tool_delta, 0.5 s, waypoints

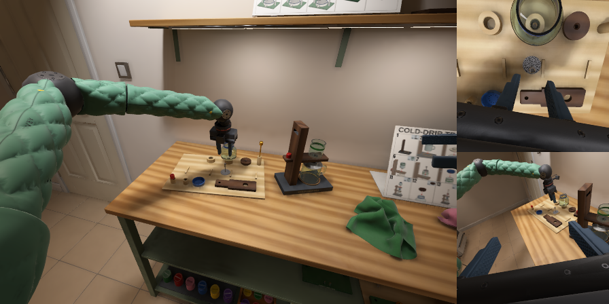R 407 201 339, -80 28 52, 56 7 82, 110. L -18 473 778, 4 99 10, 94 0 -33, 41. Camera 601, 0 52 86, 100 0 0

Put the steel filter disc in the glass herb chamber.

R500500500500500500500 L498500565
